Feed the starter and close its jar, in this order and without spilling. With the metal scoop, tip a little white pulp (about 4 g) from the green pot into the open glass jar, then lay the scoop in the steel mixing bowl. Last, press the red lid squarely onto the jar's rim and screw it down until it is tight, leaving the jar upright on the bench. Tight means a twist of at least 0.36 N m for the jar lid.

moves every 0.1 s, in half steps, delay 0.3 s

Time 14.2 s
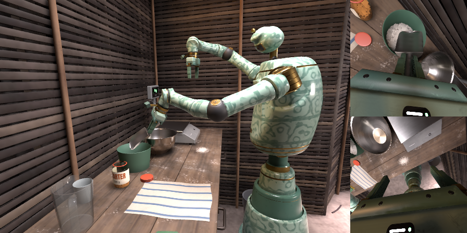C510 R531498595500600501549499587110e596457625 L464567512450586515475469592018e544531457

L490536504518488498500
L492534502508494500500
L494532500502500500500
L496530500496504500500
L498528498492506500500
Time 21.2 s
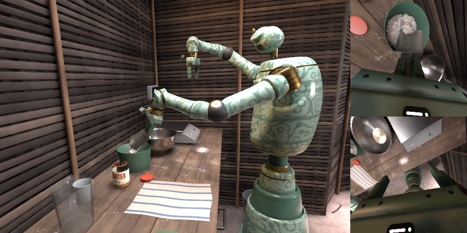C510 R531498595500600501549499587110e596457625 L463567510461588525462460583018e544531458

hold
hold
hold
L502496498506496500500
L502496498510492500500
L500498496514488500500
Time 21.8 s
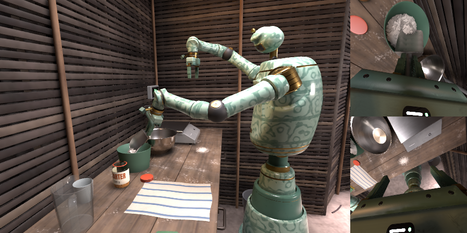C510 R531498595500600501549499587110e596456625 L463567510460588525462460583018e544531458

L500498496516486500500
L500498496516484500500
L500496498516486500500
L502498498514488500500
L502498496512490500500
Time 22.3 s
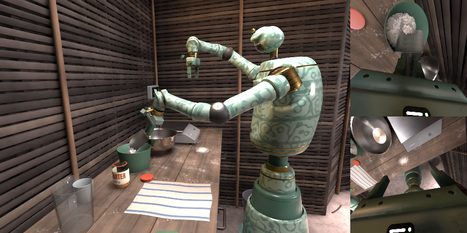C510 R531498595500600501549499587110e596456625 L463567509458586530456452576018e545534455

L500496498
hold
hold
hold
hold
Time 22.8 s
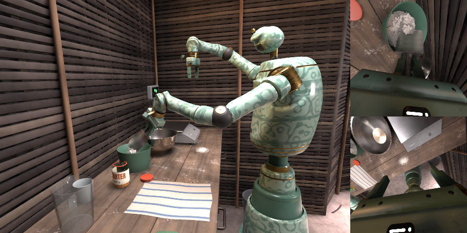C510 R531498595500600501549499587110e596456625 L463567509455582535448444565018e547536452

hold
hold
L502498498506494502500
L500498498510490502500
L500498496516486500500
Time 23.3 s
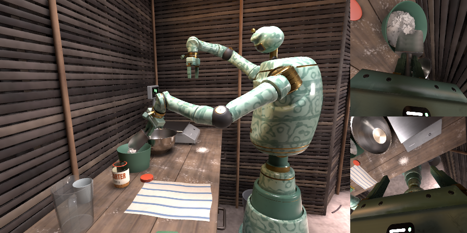C510 R531498595500600501549499587110e596456625 L462567509455582535449444565018e547536452

L502498496518484500500
L502498496516486500500
L500498496514490500500
L500498498508494500500
hold
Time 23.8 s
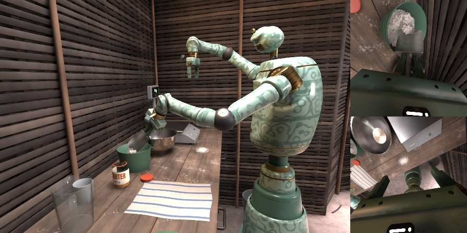C510 R531498595500600501549499587110e596456625 L462567508450578539443437553018e549539450

hold
hold
L502498500
hold
hold
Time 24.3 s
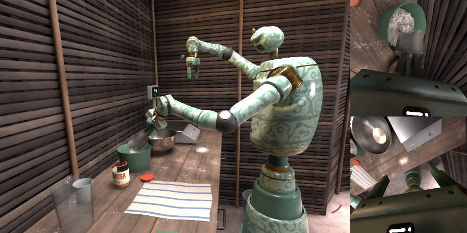C510 R531498595500600501549499587110e596456625 L462567508448575541440434546018e550540448

hold
hold
hold
hold
hold
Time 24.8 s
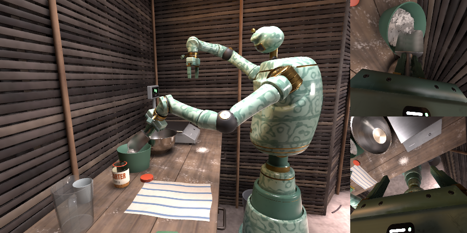C510 R531498595500600501549499587110e596456625 L462567508448575541440434546018e550540448

hold
L502498502492506502500
L506496504482514504500
L508496506474520505500
L508496506470524505500
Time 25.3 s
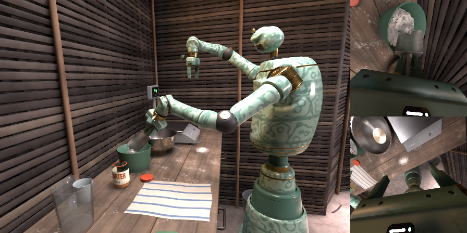C510 R531498595500600501549499587110e596456625 L462567508448575541440434546018e550540448

L508494506466528505500
L508494506464530505500
L508494506464530507500
L508494506462528509500
L508494504462526511500
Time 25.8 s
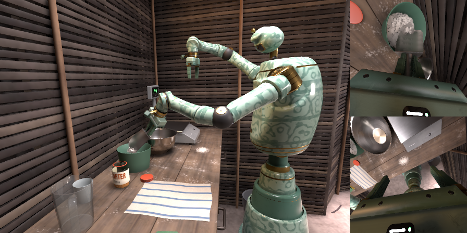C510 R531498595500600501549499587110e596456625 L464566509452582531455447572018e547536452

L508494502464524513500
L508496500466520517500
L506498498467516521500
L506498498467514523500
L506498498467514523500
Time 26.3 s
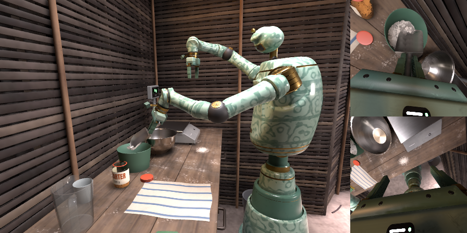C510 R531498596500600501549499587110e596456625 L466565511451586512480475595018e544532456

L506498500467514525500
L506498500467512525500
L506498500469512523500
L506496500471512521500
L504496498476510517500
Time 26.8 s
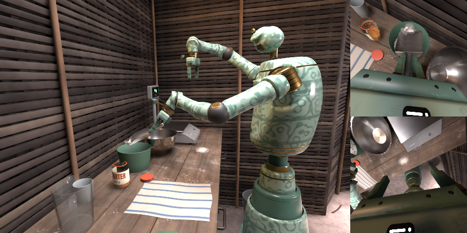C510 R531498595500600501549499587110e596456625 L467565510434575494496505600018e545534456

L504498500482508514500
L502498500490504508500
hold
hold
hold
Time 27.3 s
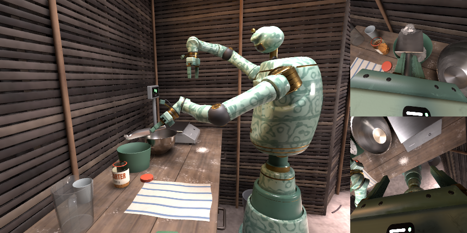C510 R531498595500600501549499587110e596456625 L468565510421559484503530595018e546535456

hold
hold
L504496484502500502500
L507492466506500502500
L509492454508498502500
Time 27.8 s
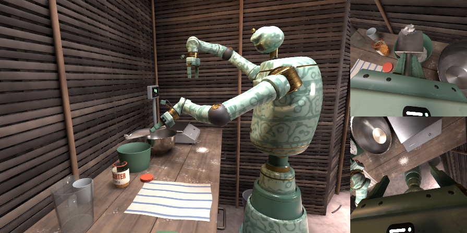C510 R531498595500600501549499587110e596456625 L468565510421559484504531595018e546535456

L509494448510498502500
L511496442516498502500
L512496436520496503500
L512500434524496503500
L512504438526496503500
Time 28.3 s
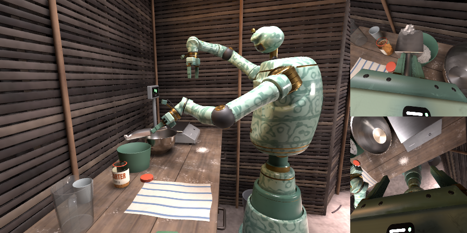C510 R531498595500600501549499587110e596457625 L470564501420558487502525597018e548535446

L509506448526496501500
L507506458522498503500
L507508468518498502500
L507506474516498500500
L502502486510498500500
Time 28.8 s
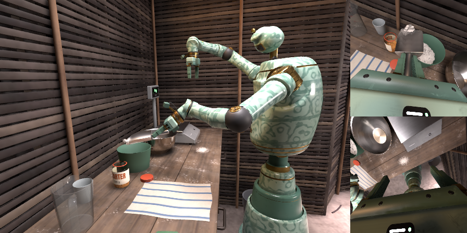C510 R531498595500600501549499587110e596457625 L473564485419558497499503600018e557534427

L502500496
hold
hold
hold
hold
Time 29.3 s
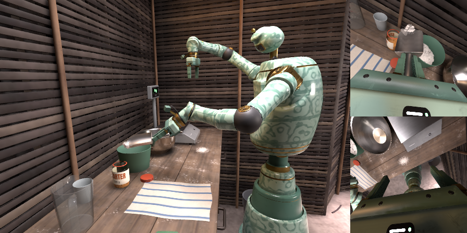C510 R531498595500600501549499587110e596457625 L474566480418558503497491600018e561533420

L498498494506496500500
L494500488512492498500
L492502482518488496500e502492492
L491502478522484495500
L489502476526482495500
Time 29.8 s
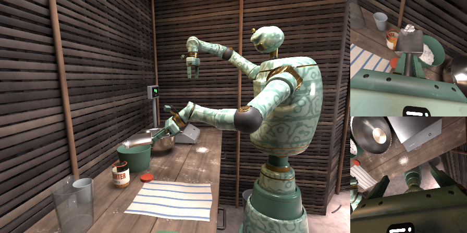C510 R531498595500600501549499587110e596456625 L474566479418558503496490599018e562533420

L489502474528482495500
L489502474528482495500
L491500476526482497500
L492500482528484497500
L490496486530486497500
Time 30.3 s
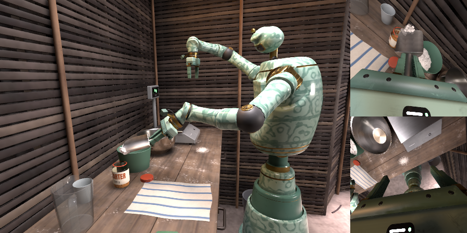C510 R531498595500600501549499587110e596457625 L471567473421561504481469593018e563532418

L492494492530488499500
L494492498530488501500
L496492502532488501500
L496490502532490503500
L498490502530492503500
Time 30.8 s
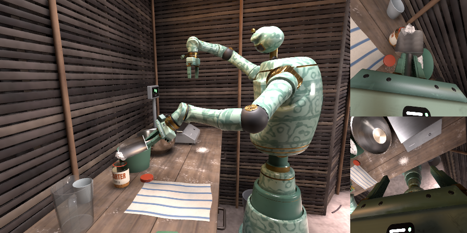C510 R531498595500600501549499587110e596457625 L468567468422561509467446577018e565532416

L498490502528492503500
L498492502524492501500
L498492502518494500500
hold
hold
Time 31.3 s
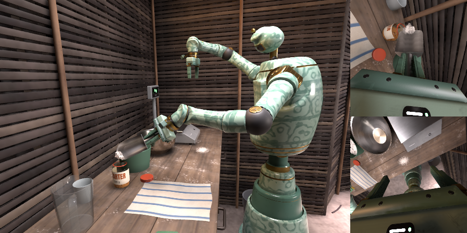C510 R531498595500600501549499587110e596457625 L467565469419556519461426554018e567533414

hold
hold
hold
L500498500508498502500
L500498500514496504500
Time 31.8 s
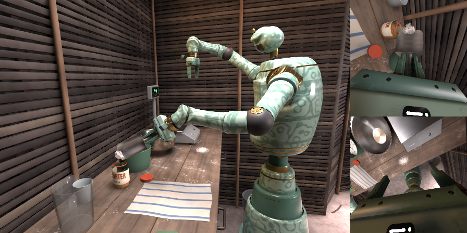C510 R531498595500600501549499587110e596457625 L467564469419554521460422547018e568534414

L502498498520492505500
L502498498524490505500
L500496498526490507500
L500496498528490507500
L502498498528490507500
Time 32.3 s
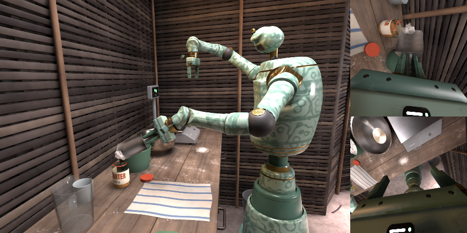C510 R531498595500600501549499587110e596457625 L466564469417550523460417538018e570535413

L502498498528490509500
L500498498528490509500
L502498498528488507500
L502498496528488507500
L502498496528490507500
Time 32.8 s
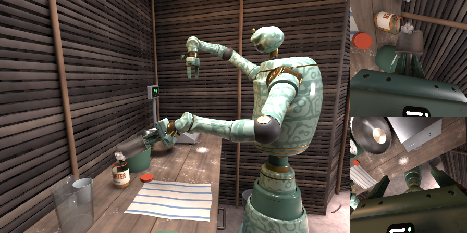C510 R531498595500600501549499587110e596457625 L466563469412538527464408511018e574542414

L502498496526490507500
L502498496524490507500
L502498496520492505500
L502500498516494504500
hold
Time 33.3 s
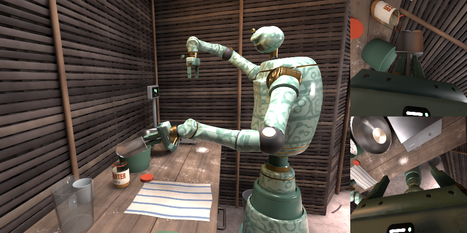C510 R531498595500600501549499587110e596457625 L466563468407525526470406483018e580552418

hold
L500498500502500500500
hold
L500496500498500500500
L502490502488504498500
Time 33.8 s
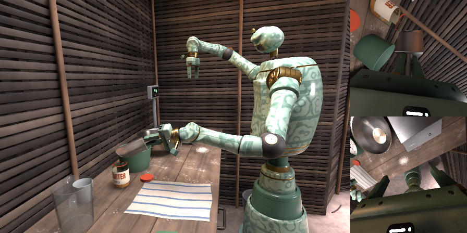C510 R531498595500600501549499587110e596457625 L467563467405520525473408471018e583557422

L502484504478508495500
L502478504466514493500
L502474506458518491500
L506472514454520491500
L511474526452522491500
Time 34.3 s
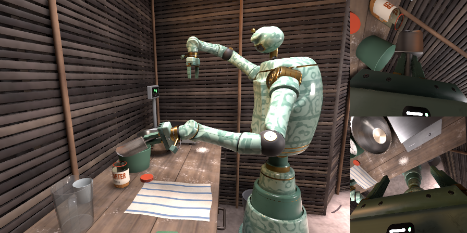C510 R531498595500600501549499587110e596457625 L467562468406524525471407480018e581553419

L519476546452526491500
L526480569454530491500
L530484585456532493500
L534486595458534495500
L537488599458534495500
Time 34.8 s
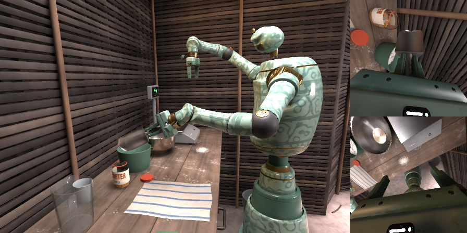C510 R531498595500600501549499587110e596456625 L469556474415544528463411527018e570535413

L537490599458534495500
L535490599458534497500
L536490597458534499500
L536492595458534501500
L536492595458534503500
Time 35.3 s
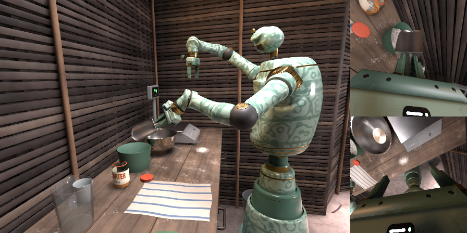C510 R531498595500600501549499587110e596456625 L478553499428563531473434570018e557531424

L536494595458534503500
L536498595458536505500
L536504595460536507500
L536510593460534507500
L534518587462532509500
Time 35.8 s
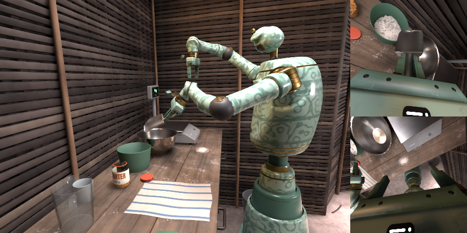C510 R531498595500600501549499587110e596456625 L487552526438574524500469595018e544526447

L530520581466532509500
L524516567472526507500
L519512550478520505500
L511508526
L504500506498502502500
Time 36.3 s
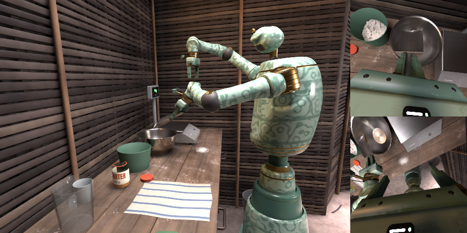C510 R531498596500600501549499587110e596457625 L495556551440578515533507594018e541522473

hold
L502498500
L500500500
L494512502
L486528504500500498500
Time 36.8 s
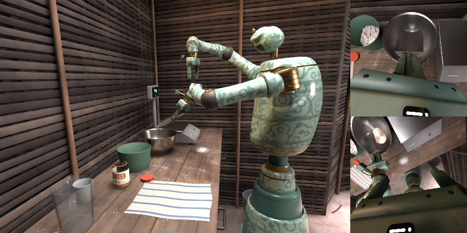C510 R531498595500600501549499587110e596457625 L497558558439578512541518590018e541521481

L480542505
L476550505500500496500
L472556507
L470558507502500498500
L472558507502500496500
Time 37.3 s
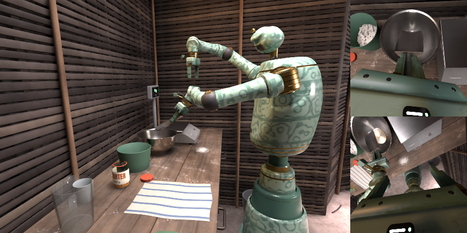C510 R531498595500600501549499587110e596457625 L494564559440579512541517590018e542524482

L476552505
L480546505500500498500
L484536504
L492526504
L496520502
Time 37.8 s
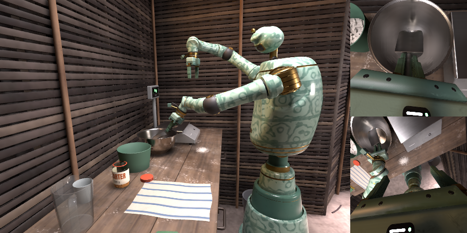C510 R531498595500600501549499587110e596456625 L486580561444582512541515590018e545529488

L498518502
L498516500
L498512500
L498508500500500500527
hold
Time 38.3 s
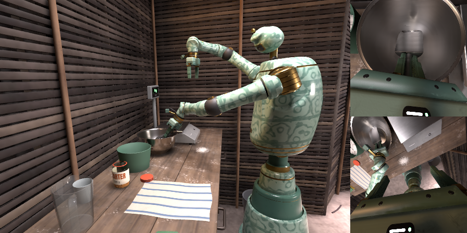C510 R531498595500600501549499587110e596456625 L483588561444582512541515590018e548531492

hold
hold
hold
hold
L508482498
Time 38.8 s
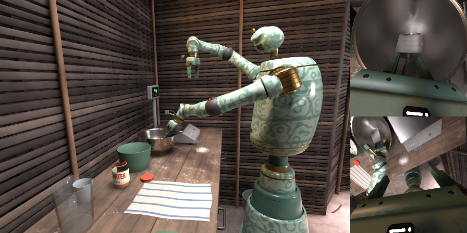C510 R531498595500600501549499587110e596457625 L483590562444582512541515590045e548532493

L516462494
L520446489500498500500
L520438483502496500517
L509436466502492498500
L493440446502486498531
L476446423502480498500
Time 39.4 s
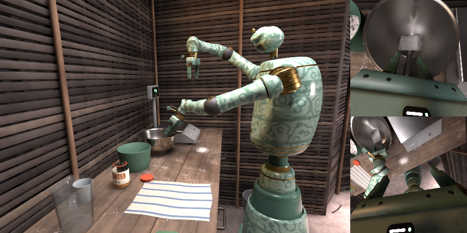C510 R531498595500600501549499587110e596457625 L486581560444582512540515590047e546530489

L462452405504476498514
L455456395504474498500
L453456391504472498500
L453456391504472498500
L451458393504472500500
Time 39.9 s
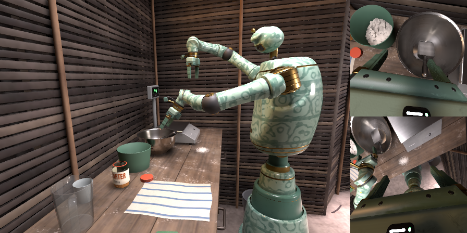C510 R531498596500600501549499587110e596457625 L481566541443582505525511596105e542525474

L451456393504472500500
L453458391504472500500
L453458391504472500500
L453456391504472502500
L453456393504474502500
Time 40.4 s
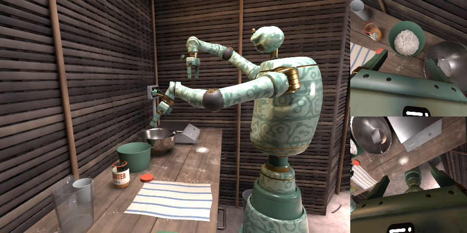C510 R531498595500600501549499587110e596457625 L468555511443582494499507600105e540520458

L455458395504474502500
L457460399504474502500
L460462407504476502500
L466466421502480502500
L475474441502484502500
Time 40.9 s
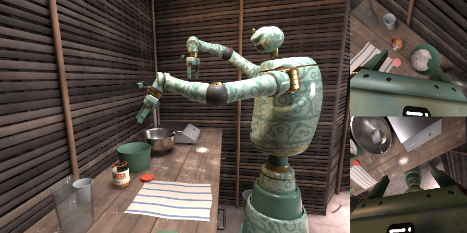C510 R531498595500600501549499587110e596457625 L456543481446582483474502596105e541513448

L487486468
hold
hold
hold
hold
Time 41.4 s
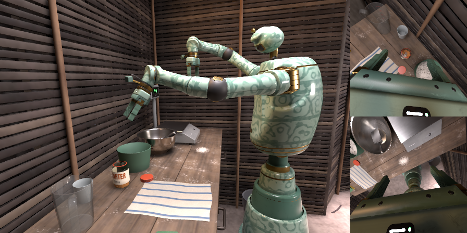C510 R531498595500600501549499587110e596457625 L449537465448582478461500592105e541508447

R500502500 L502498500
R500508500e498508500 Le498498498
R500514500e498514502 Le496502498
R500518500e498518502 Le496508500
R500522500e496522504 L500496500e494512500
R502526500e496528504 L502494500e492516500
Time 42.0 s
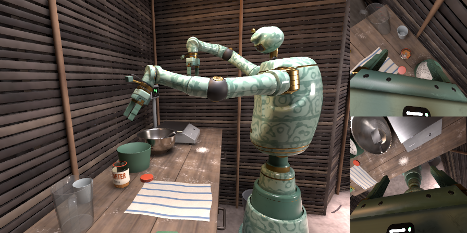C510 R531499595500600501549499587110e596457625 L449537465447582478461500592105e541508447

R502530500500500498500e496532506 Le492518498
R502534500e494536508 Le492520500
R500536500e496536510 L500498500500498500500e490520500
R500538502e496538510 L502498500e490522500
R502540500e496540512 Le490522500
